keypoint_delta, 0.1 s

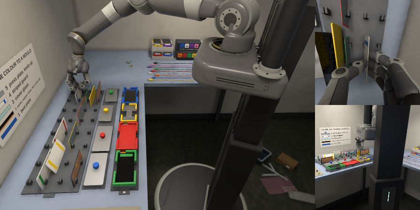R -429 635 1017, -18 98 -1, -98 -18 -7, 0, tips 0 -12 176, 30 9 178, 0 9 179, -30 10 178. Base. Camera 712, 2 59 80, 100 -4 0

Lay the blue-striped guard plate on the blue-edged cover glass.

R500499500t500511495i500494498m500493498r500496499 B500500500
